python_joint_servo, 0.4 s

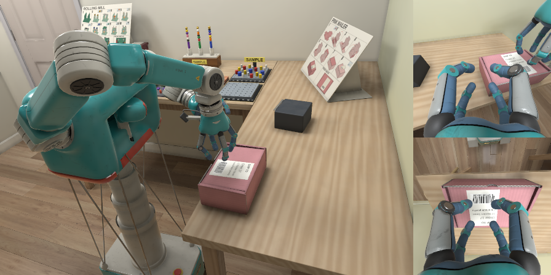R joints 128 42 -116 98 126 -61 23, 460 -102 133, 7 0 -100, 76 64 6, 48, tips 0 -32 123, 30 0 123, 0 30 123, -30 0 124. L joints 44 26 -48 144 -5 -96 -173, 422 62 146, 89 -33 -31, -4 -74 68, 41, tips 0 28 123, 27 0 123, 0 -27 123, -26 0 123. Torso joints 380. Base. Camera 695 -752 609, -33 79 -52, 94 31 -11
right.servo_j([2.243, 0.730, -2.022, 1.715, 2.195, -1.057, 0.393])
right.gripper.move(0.048)
right.move_thumb(0.000, -0.032, 0.123)
right.move_index(0.030, 0.000, 0.123)
right.move_middle(0.000, 0.030, 0.123)
right.move_ring(-0.030, 0.000, 0.124)
left.servo_j([0.761, 0.446, -0.846, 2.516, -0.080, -1.684, -3.012])
left.gripper.move(0.041)
left.move_thumb(0.000, 0.028, 0.123)
left.move_index(0.027, 0.000, 0.123)
left.move_middle(0.000, -0.027, 0.123)
left.move_ring(-0.026, 0.000, 0.123)
torso.move(0.380)
base.move(0.000, 0.000, 0.000)

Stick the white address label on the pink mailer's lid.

right.servo_j([2.355, 0.945, -2.040, 1.841, 2.227, -1.158, 0.322])
right.gripper.move(0.065)
right.move_thumb(0.000, -0.038, 0.123)
right.move_index(0.039, 0.000, 0.123)
right.move_middle(0.000, 0.039, 0.123)
right.move_ring(-0.039, 0.000, 0.123)
left.servo_j([0.761, 0.445, -0.845, 2.517, -0.080, -1.685, -3.012])
left.gripper.move(0.045)
left.move_thumb(0.000, 0.029, 0.123)
left.move_index(0.029, 0.000, 0.123)
left.move_middle(0.000, -0.029, 0.123)
left.move_ring(-0.029, 0.000, 0.123)
